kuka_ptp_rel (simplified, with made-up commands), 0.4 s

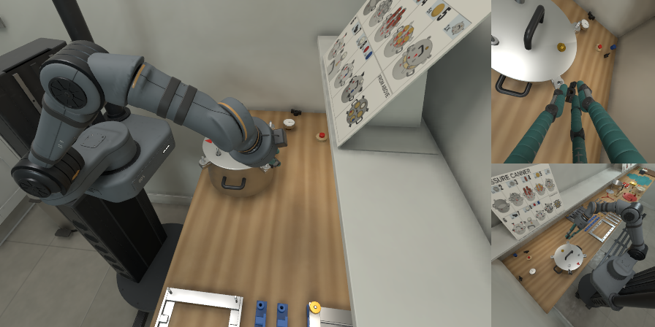R joints 88 -102 34 86 29 60 -16, 499 122 195, 13 60 -79, 17 77 61, 25. Torso joints 715. Base. Camera 626 -389 712, -26 65 -72, 94 34 -4

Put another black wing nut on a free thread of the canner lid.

PTP_REL {A1 1.45, A2 -2.63, A3 -1.17, A4 2.47, A5 1.37, A6 -1.97, A7 0.34}
GRIP(19.1)
